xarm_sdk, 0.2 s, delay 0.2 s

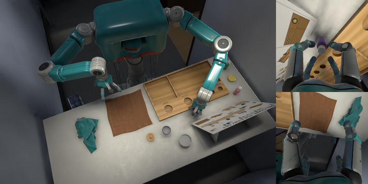R 371 -201 361, 1 1 -100, -43 -90 -1, 126, tips 0 -73 123, 72 0 123, 0 72 123, -72 0 123. L 511 317 105, 0 0 -100, 0 -100 0, 50, tips 0 32 123, 32 0 123, 0 -32 123, -32 0 123. Base. Camera 922 -73 1355, -44 3 -90, 19 98 -6
right.set_servo_cartesian([371.2, -200.9, 360.5, -179.5, -0.2, -25.2])
right.set_gripper_position(850)
right.move_thumb(0.0, -72.6, 123.2)
right.move_index(72.5, 0.0, 123.2)
right.move_middle(0.0, 72.5, 123.2)
right.move_ring(-72.4, 0.0, 123.2)
left.set_servo_cartesian([510.6, 316.8, 104.6, -180.0, 0.1, 0.0])
left.set_gripper_position(339)
left.move_thumb(0.0, 31.7, 123.4)
left.move_index(31.8, 0.0, 123.4)
left.move_middle(0.0, -31.9, 123.4)
left.move_ring(-32.1, 0.0, 123.2)
base.move(0.0, 0.0, 0.0)

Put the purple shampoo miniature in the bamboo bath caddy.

right.set_servo_cartesian([371.3, -200.9, 360.5, -179.5, -0.1, -25.2])
right.move_thumb(0.0, -72.5, 123.2)
right.move_index(72.3, 0.0, 123.3)
right.move_middle(0.0, 72.3, 123.3)
right.move_ring(-72.3, 0.0, 123.3)
left.set_servo_cartesian([510.7, 318.3, 61.4, -180.0, 0.1, 0.0])
left.move_thumb(0.0, 31.8, 123.4)
left.move_index(31.9, 0.0, 123.3)
left.move_middle(0.0, -31.8, 123.5)
left.move_ring(-32.5, 0.0, 122.7)
